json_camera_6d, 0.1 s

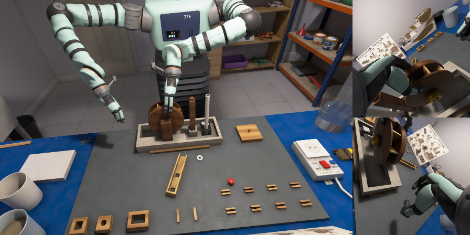R -231 10 775, 8 75 66, 63 48 -62, 21, tips 13 16 91, 14 62 91, 5 37 62. L -36 -43 750, -12 80 58, -7 -59 80, 45, tips 12 -10 104, 18 -67 105, 3 -68 105. Base. Camera 650, -7 -75 -66
{"right": {"position": [-0.231, 0.010, 0.775], "rotation": [0.774, -0.460, 0.434, 0.628, 0.475, -0.616], "gripper": 0.021, "thumb": [0.013, 0.016, 0.091], "index": [0.014, 0.062, 0.091], "middle": [0.005, 0.037, 0.062]}, "left": {"position": [-0.036, -0.043, 0.750], "rotation": [-0.991, -0.051, -0.127, -0.072, -0.594, 0.801], "gripper": 0.045, "thumb": [0.012, -0.010, 0.104], "index": [0.018, -0.067, 0.105], "middle": [0.003, -0.068, 0.105]}, "base": [0.000, 0.000, 0.000]}

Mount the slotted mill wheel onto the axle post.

{"right": {"position": [-0.231, 0.010, 0.775], "rotation": [0.774, -0.459, 0.435, 0.628, 0.475, -0.617], "gripper": 0.021, "thumb": [0.013, 0.016, 0.091], "index": [0.014, 0.062, 0.091], "middle": [0.005, 0.037, 0.062]}, "left": {"position": [-0.035, -0.045, 0.749], "rotation": [-0.991, -0.051, -0.127, -0.072, -0.593, 0.802], "gripper": 0.032, "thumb": [0.012, -0.009, 0.104], "index": [0.018, -0.068, 0.105], "middle": [0.003, -0.069, 0.105]}, "base": [0.000, 0.000, 0.000]}
